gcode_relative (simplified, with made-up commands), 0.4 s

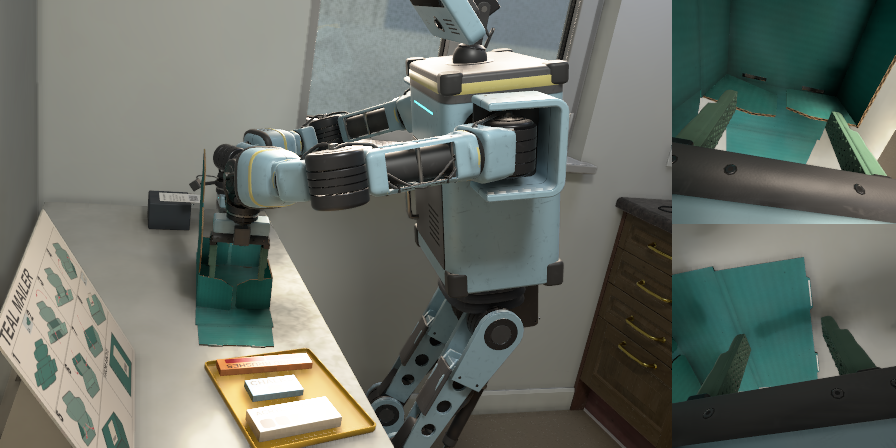R 518 -263 26, 0 8 -100, 13 -99 -8, 72. L 478 96 84, 0 0 -100, -100 -8 0, 89. Base. Camera 479 1392 636, -14 -94 -31, -99 10 13

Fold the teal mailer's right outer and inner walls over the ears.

T1 G91 G1 X1.5 Y-2.1 Z-14.6 A0.0 B0.5 C-0.9 S71.7
T2 G91 G1 X0.0 Y0.0 Z0.0 A0.0 B0.0 C0.0 S89.6
